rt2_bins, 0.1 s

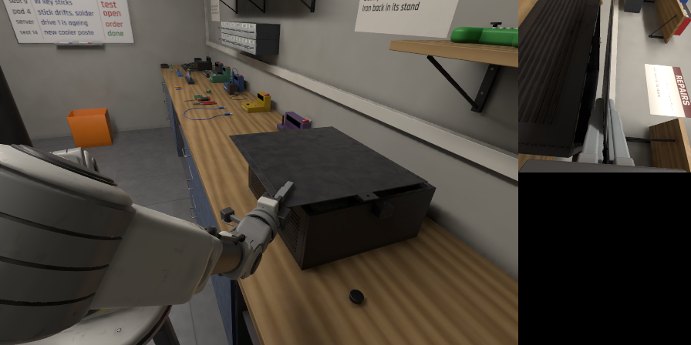R 455 18 209, 72 69 -2, 1 1 100, 3. Camera 184 -477 562, 32 81 -49, 94 -35 3

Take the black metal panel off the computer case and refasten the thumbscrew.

0 128 128 128 128 128 128 255
